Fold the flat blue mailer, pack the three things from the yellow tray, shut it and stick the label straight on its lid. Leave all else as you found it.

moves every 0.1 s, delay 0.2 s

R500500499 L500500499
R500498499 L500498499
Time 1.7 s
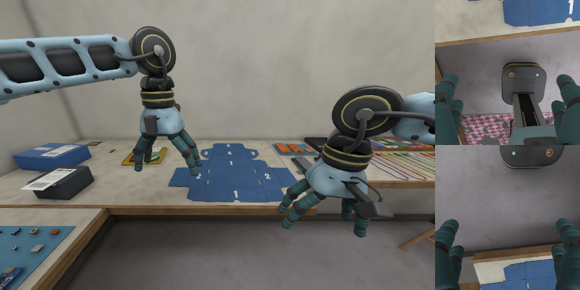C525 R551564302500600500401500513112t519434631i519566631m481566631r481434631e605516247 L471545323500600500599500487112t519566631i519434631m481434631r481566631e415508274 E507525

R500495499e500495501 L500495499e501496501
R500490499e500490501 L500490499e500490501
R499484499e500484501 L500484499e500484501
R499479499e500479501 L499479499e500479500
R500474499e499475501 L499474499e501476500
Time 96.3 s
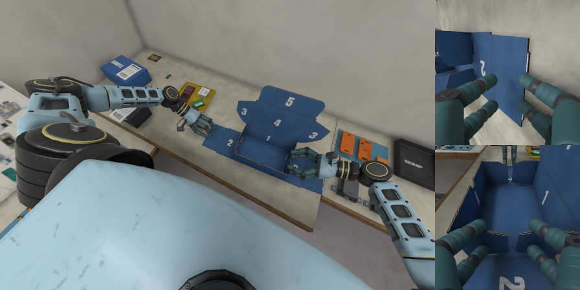C563 R575634300419547536541500591050t518467631i519533631m481534631r481467631e607591207 L490642341569565469441576527025t519521631i519480631m481480630r481522631e405566315 E529563

L509482497t500497500
L513479496t500497499i500503499m500502500r500495499
Rt499499500m500502500 L516477494t500494498i500508497m500507498r500490497
L520477493t500492498i500510497m500509498r500488497
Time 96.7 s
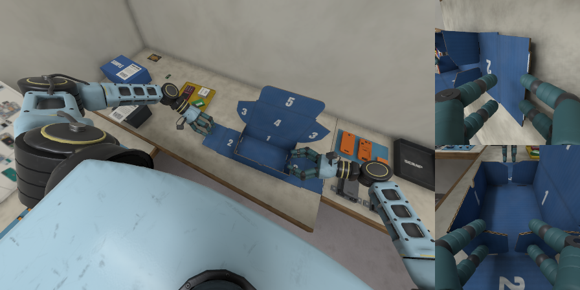C563 R575634300419547536541500591050t518467631i519533631m481534631r481467631e607591207 L490638341569565469441576527026t519522631i519480631m481480630r481523632e404564314 E529563

L521478492r500489497
L514483495i500503499m500503499r500494498
Rm500501501 L503489500t500504502i500491503m500492502r500507502
Rt499498500 L489498507
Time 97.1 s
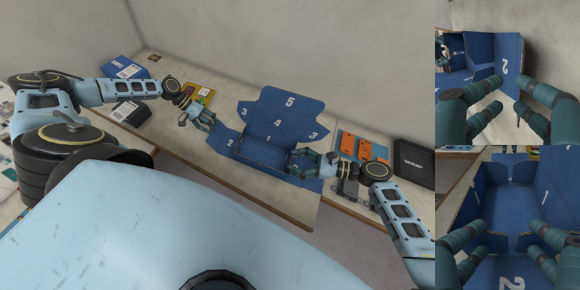C563 R575634301419547536541500591050t519467631i519533631m481534631r481467631e607591207 L495629339569565469441576527011t519516629i519489629m481488629r481513629e403562314 E529563

L480507511i500492502
L480519511
L484527509t500501500
L490529506
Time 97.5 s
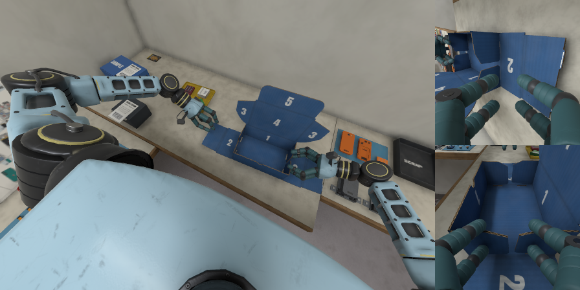C563 R575634301419546537541500591049t519467631i519533631m481534631r481467631e607591208 L493627340570564468441576527022t519519631i519481631m481481631r481519631e401560314 E529563

Rm500501500 L493525504
Rm500501500r500494501 L496517503
Ri500519500m500501500
Rm500500501
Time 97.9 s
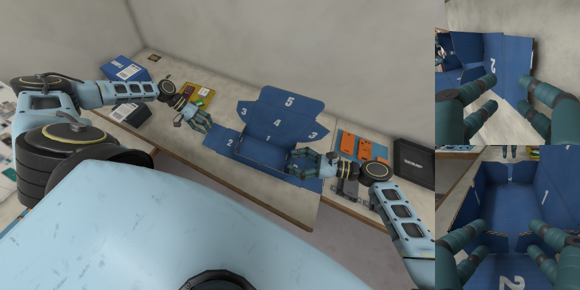C563 R575634301419547537541500591049t519467631i519533631m481534631r481467631e607591208 L488636342570564468442577527024t519520631i519480631m481480631r481520631e402563314 E529563

Rm500500501
Rt499497500
Rm500499500
L501502501
L502505501
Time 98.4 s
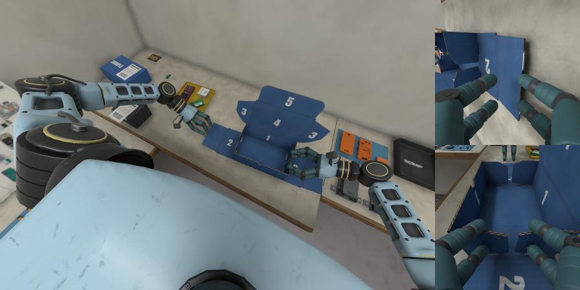C563 R575634301419546537541500591050t519467631i519533631m481533631r481467631e607591208 L487638343570564468442577527024t519520631i519480631m481480631r481520631e403564314 E529563

L503509500499501500500
Ri500520499 L503511500
L504510500
L505507499
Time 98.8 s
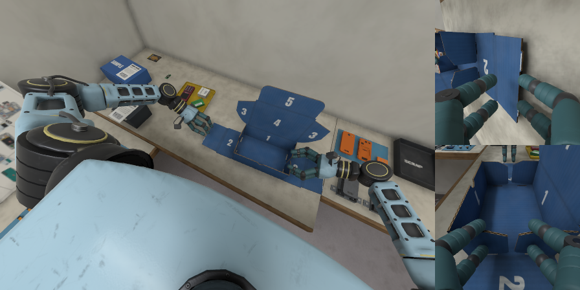C563 R575634301419546537541500591050t519467631i519532631m481533631r481467631e607591208 L487640342570564468442577527024t519520631i519480631m481480631r481520631e403565314 E529563

L506503499
Rt498498500 L507501498
L507500498
Ri500521499
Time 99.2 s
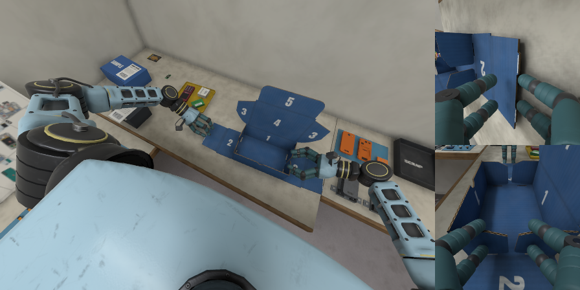C563 R575634301419546537541500591050t519467631i519532631m481533631r481467631e607591208 L489642342569564467442577527024t519520631i519480631m481480631r481520631e405567315 E529563

L504499500
L504496500r500499500
Rt499499500r500494500 L505491499
Rm500499500 L507486498
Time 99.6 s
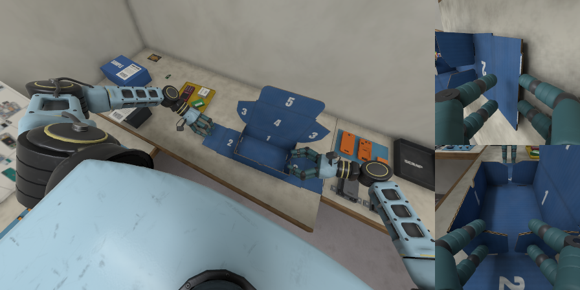C563 R575634301419547536541500591050t518467631i519532631m481533631r481467631e607591207 L490641341569564467442577527025t519521631i519480631m481480631r481521631e405567315 E529563

L510482497
Ri500521499 L514478495t500498499r500498500
L518476493e498488502
L521474492e499490502
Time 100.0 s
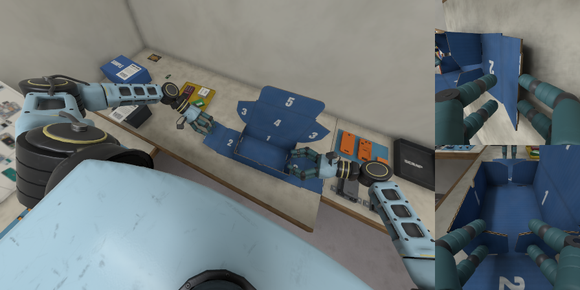C563 R575634301419547537541500591049t519467631i519533631m481533631r481467631e607591207 L491636341569564468441577527025t519521631i519480631m481480631r481521631e404565314 E529563

Rt499498501i500521499 L522474491t500499500
Rr500494501 L524473491r500501500
Ri500521499 L527473490r500501500
Rr500495501 L529473488
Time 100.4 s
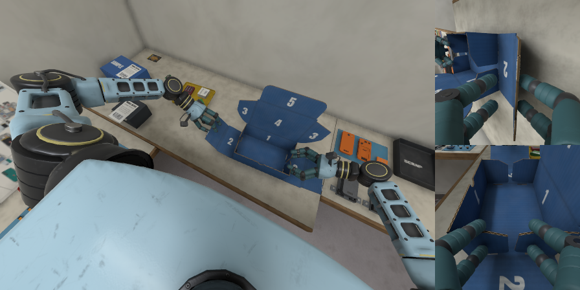C563 R575634301419546537541500591050t519467631i519533631m481533631r481467631e606592208 L496629338569564468442577527024t519520631i519480631m481480631r481520631e403562315 E529563

L532474487r500499500
Rt499498500 L534477486500500500500r500499500
L536480485t500500501
L538485484
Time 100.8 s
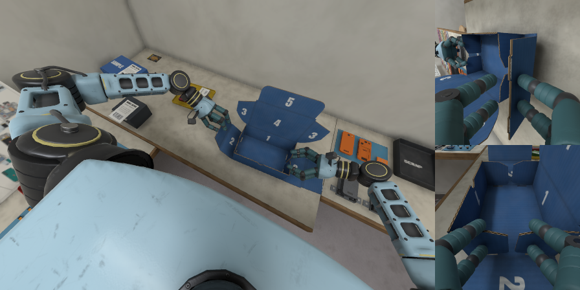C563 R575634301419546537541500591050t519467632i519533631m481533631r481466631e607592208 L507619334569564467442577527023t519519631i519480631m481480631r481520631e405561316 E529563

Ri500521499r500496501 L539490484t500501501
Rt499498499m500498500 L540495483e523508515
L538499484
L536503485t500501500
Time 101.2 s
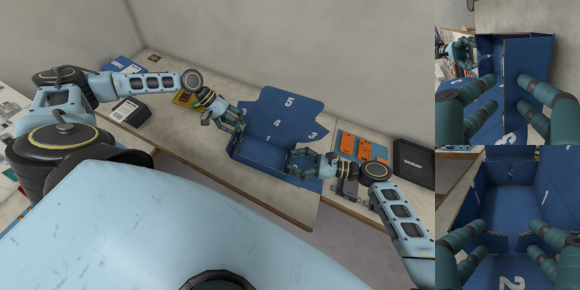C563 R575634301419546537541500591050t519467632i519533631m481533631r481466631e607592208 L518614329569564467441576527023t519519631i519480631m481480631r481520631e410564320 E529563

L531506487
L525507490
L517505494
L505499500501500502500
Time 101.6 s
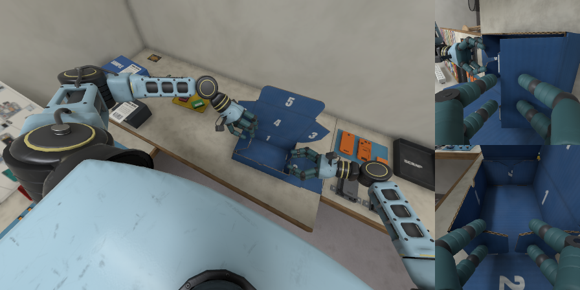C563 R575634301419546537541500591050t519467631i519533631m481533631r481466631e607592208 L530614323569564467442577527025t519521632i519480631m481480631r481520631e418567325 E529563

Rt498498501r500497501 L492492506502500504500
L478482512503500507500t500500499
L467478516504500511500t500502499i500498500m500498500r500502500
L457479518505500517500
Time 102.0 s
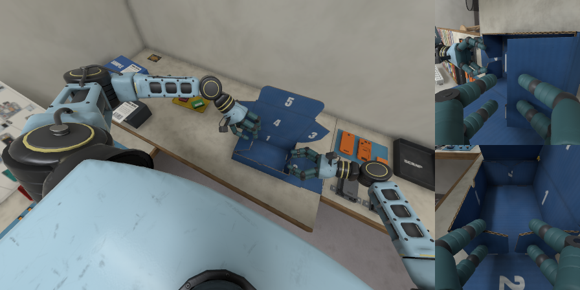C563 R574634301419546537541500591050t519467631i519533631m481533631r481466631e606592208 L531613322567567468440574528024t519520631i519480631m481480631r481520631e420567326 E529563

L451485520506501522500t500504500i500496500m500496500r500506500
L447493519507502527500r500505500
Rt499497500 L447499518507502529500t500504501i500495500m500495500r500505500
L448503517507502529500e497486500
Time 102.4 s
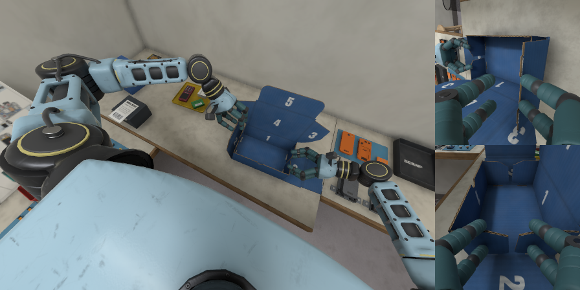C563 R575634301419546537541500591049t518467631i519533631m481533631r481467631e607592208 L516607328553580473426559533030t519523631i519477631m481477631r481524631e414560324 E529563

L453504516506502527500t500503500i500496500m500496500r500502500e498487501
Rm500497501r500497500 L463503513504501522500i500498500e501491502
L475502509503501516500
L487502505
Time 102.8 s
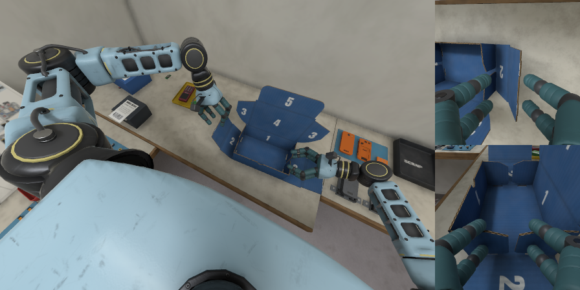C563 R575634301419546537541500591050t519467631i519533631m481533631r481467631e607592208 L500607333528594479414534538037t519527631i519473631m481473631r481527631e412555324 E529563

hold
hold
Ri500522499m500497500
Rt499497500
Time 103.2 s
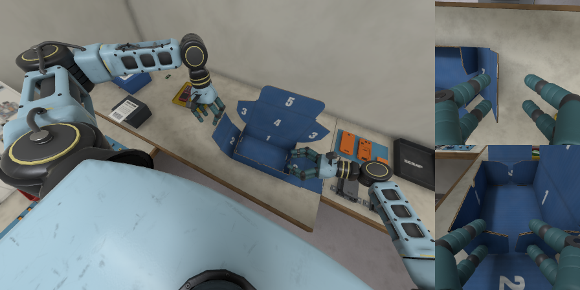C563 R575634301419546537541500591050t519467631i519533631m481533631r481467631e607591208 L493608335515597481410521539039t519528631i519472631m481472631r481528631e412553324 E529563

hold
Lt500504501i500496501m500496501r500504501
Lt500515503i500485503m500485503r500516503
Lt500525502i500472502m500472502r500528502
Rr500498501 Lt500530499i500467499m500468499r500533499
Lt500523497i500474497m500475497r500525497
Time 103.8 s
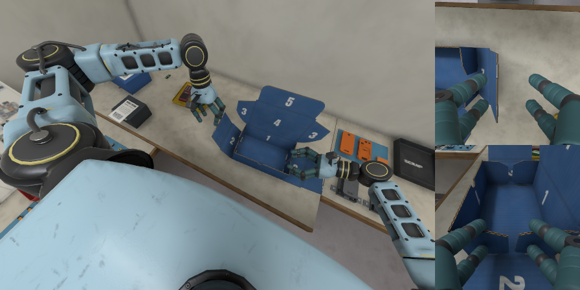C563 R575634301419546537541500591050t519467631i519533631m481533631r481467631e607591208 L493608335514597481410521539057t519537633i519464633m481464633r481536633e412553324 E529563

Lt500514498
Lt500506499
Rt498496499m500497499
Rr500498500 Lt500498500i500501500m500501500r500499500
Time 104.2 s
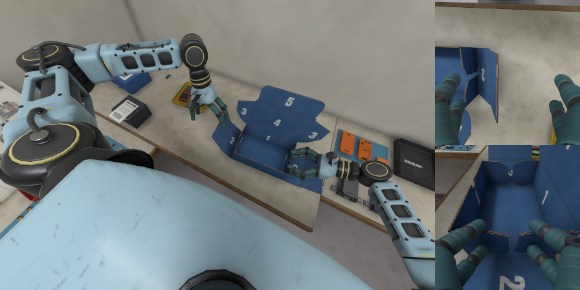C563 R575634301419546537541500591050t519467631i519533631m481533631r481467631e607591208 L493608335514597481410521539112t519565631i519435631m481436631r481564632e412553324 E529563

L497503503500500501500t500497501i500505502m500506502r500495502
Rt499497500m500497500 L493506505t500499500i500502500m500503500r500498500
L488509507500500502500t500495501i500508502m500508502r500492502
Rt499497501 L486510508501500502500t500499499i500500499m500500499r500500499
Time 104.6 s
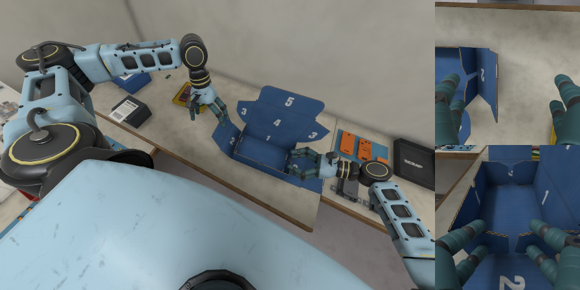C563 R574634301419546536541500591050t518467630i519533631m481532630r481467631e607591208 L492608335514597481410521539111t519564632i519436632m481437632r481563632e412553324 E529563

L485511509t500497499i500502499m500502499r500498499
Rm500499501 L486512508t500497499i500501499m500502499r500499499
Rm500500501 L488514507499500500500t500495500i500503499m500503499r500497499
Rr500499501 L490516506499499498500t500495500i500504500m500504500r500497500
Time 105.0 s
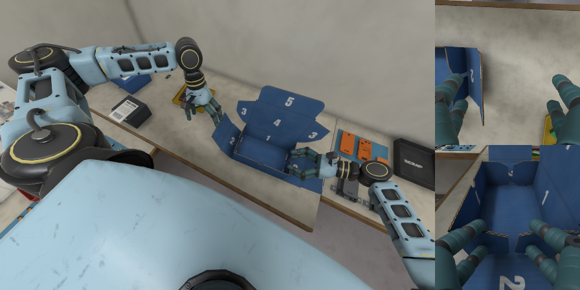C563 R575634301419546536541500591050t519467631i519533631m481532631r481466631e607591208 L488611337513598482410519539106t519561631i519439632m481440632r481560632e410554322 E529563

L493518505498499496500t500495500i500504500m500504500r500496500
Rm500501500 L496520503498499495500t500495500i500505500m500505500r500496500
L500522501497499494500t500496500m500505500r500496500
Ri500521499 L504524500496499493500t500495500i500504500m500505500r500496500
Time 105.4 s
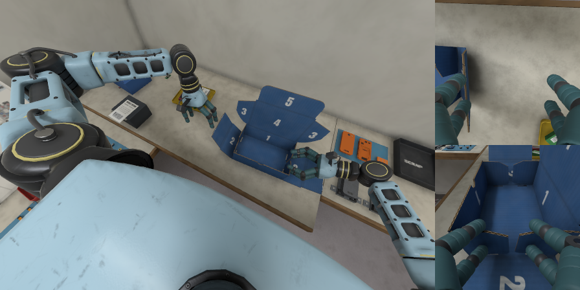C563 R575634301419546536541500591051t519467631i519533631m481532631r481467631e607591208 L484617339516597480410522538094t519554631i519444631m481445631r481556632e407554320 E529563

L510527497496499491500i500504500m500505500r500496500
L516530494495499490500t500495500i500504500m500505500r500496500
Rm500501501 L520532492495498490500i500504500m500504500r500496500
Rt498498501m500502501 L521532491495498490500t500495499i500504500m500505500r500496500
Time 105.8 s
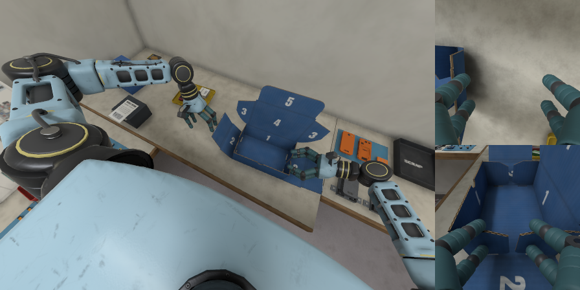C563 R575634301419546536541500591051t519467631i519534631m481532631r481467631e607591208 L485625338524594476412532536084t519549631i519448631m481451631r481552631e406556319 E529563

Ri500520499 L523524490496498489500t500496498i500504500m500504498r500496500
L525514490496498489500t500496496i500504500m500505495r500496500
L528504489495499489500t500497495i500504498m500504494r500496499
Rt499497500 L528499488495499489500t500497493i500504496m500504492r500496497
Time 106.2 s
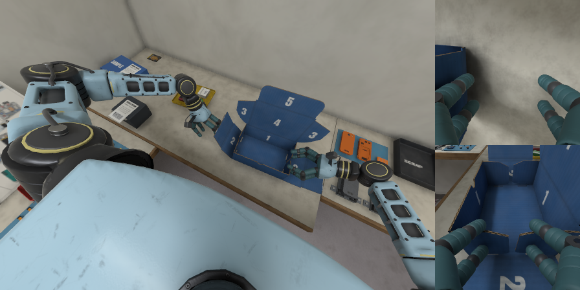C563 R575634301419546536541500591050t518467632i519534631m481532631r481467631e607591208 L492635335536589472417544532074t519543630i519453631m481456630r481547631e408560320 E529563

Rm500503500 L529496488495499489500t500498494i500505492m500503494r500495494
L528495488495498489500t500496494i500505491m500504494r500495491
L528495488495498490500t500497496i500505492m500503496r500495491e507504504
L529496488496499491500t500496496i500505493m500504495r500495492
